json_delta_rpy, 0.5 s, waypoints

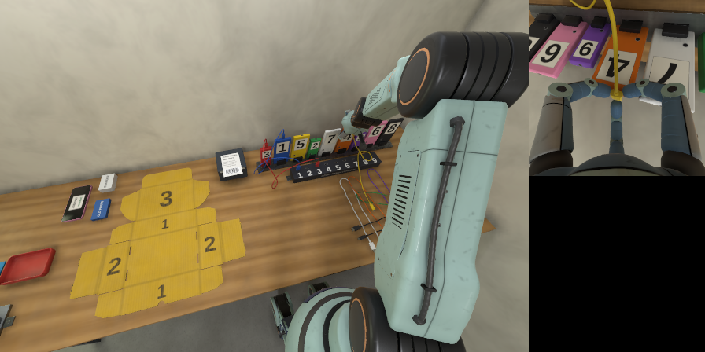R 589 -307 937, 54 -31 -78, 51 86 2, 18, tips 0 -17 132, 15 9 132, -14 7 130. Base. Camera 43 193 1509, 56 -14 -81, -24 -97 0

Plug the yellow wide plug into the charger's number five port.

{"arm": {"position": {"x": 0.2, "y": -1.9, "z": -3.6}, "rotation": {"roll": 0.7, "pitch": -7.6, "yaw": 1.6}, "grip": 0.10, "thumb": {"thumb_x": 0.0, "thumb_y": 0.1, "thumb_z": 0.3}, "index": {"index_x": -0.3, "index_y": -0.2, "index_z": -0.1}, "middle": {"middle_x": 5.1, "middle_y": 0.0, "middle_z": 0.2}}, "base": {"forward": 0.0, "left": 0.2, "turn_left": 0.0}}
